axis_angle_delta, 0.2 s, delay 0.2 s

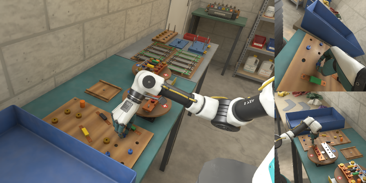R 405 -302 15, 0 0 -100, 39 92 0, 3, tips 15 34 124, 16 60 125, 7 44 68, -9 40 60, -21 40 54. Base. Camera 252 235 598, 19 -81 -56, -95 -30 12

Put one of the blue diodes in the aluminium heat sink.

position: 0.1 -2.1 3.4; gripper: 0.0; thumb: 0.2 1.8 -0.7; index: 0.2 -1.6 -0.7; middle: 0.0 0.0 -0.4; ring: 0.0 0.1 -0.3; little: 0.0 0.1 -0.2
base: 0.0 0.0 0.0
